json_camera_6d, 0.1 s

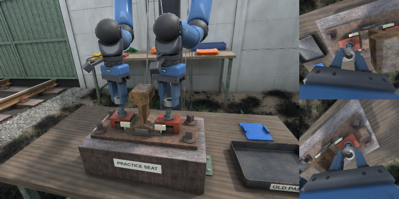R -108 -4 601, 7 91 40, -78 -20 60, 36. L 65 4 555, 7 91 40, -77 -21 60, 36. Base. Camera 486, -7 -91 -40
{"right": {"position": [-0.108, -0.004, 0.601], "rotation": [-0.624, 0.354, -0.697, -0.778, -0.198, 0.596], "gripper": 0.036}, "left": {"position": [0.065, 0.004, 0.555], "rotation": [-0.634, 0.353, -0.688, -0.770, -0.207, 0.604], "gripper": 0.036}, "base": [0.000, 0.000, 0.000]}

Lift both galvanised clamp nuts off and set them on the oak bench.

{"right": {"position": [-0.123, -0.021, 0.619], "rotation": [-0.670, 0.341, -0.659, -0.738, -0.219, 0.638], "gripper": 0.000}, "left": {"position": [0.081, -0.013, 0.566], "rotation": [-0.786, 0.300, -0.540, -0.614, -0.279, 0.738], "gripper": 0.000}, "base": [0.000, 0.000, 0.000]}
